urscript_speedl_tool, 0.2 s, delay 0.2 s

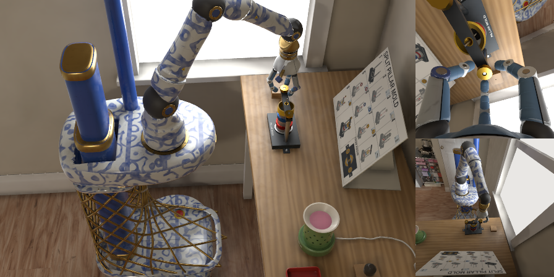R 241 1370 1428, 0 100 0, -60 0 80, 43, tips 0 -29 147, 26 14 146, -25 14 146. Base. Camera 1537, -2 75 66, 100 2 0

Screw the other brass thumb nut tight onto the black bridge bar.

speedl(in_tool([-0.002, -0.003, 0.000, 0.02, 0.02, -2.18]), a=5)
rq_move(194)
set_thumb([0.000, 0.020, 0.000])
set_index([-0.015, -0.010, 0.000])
set_middle([0.019, -0.011, -0.001])
set_base([0.000, 0.000, 0.00])
